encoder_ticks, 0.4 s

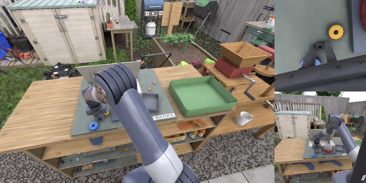R joints -32 50 75 0 54 33, 499 277 26, 0 0 -100, -1 -100 0, 25. Torso joints 531. Base. Camera 21 137 690, 70 -15 -70, -22 -98 0
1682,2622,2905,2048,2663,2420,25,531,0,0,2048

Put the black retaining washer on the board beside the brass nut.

1683,2622,2903,2047,2666,2419,38,531,0,0,2048
